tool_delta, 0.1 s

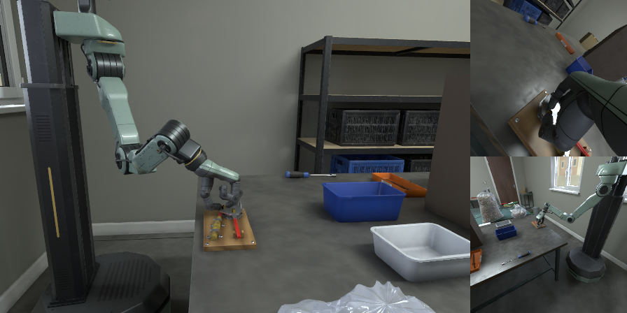R -26 332 775, 12 99 -9, 92 -8 39, 4, tips 23 40 128, 25 72 130, 8 54 76, -14 52 67. Base. Camera 361, 0 22 98, 100 -1 0

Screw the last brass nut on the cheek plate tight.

R500501499500500459501t500499500i500500500m500499500r500500500 B500500500
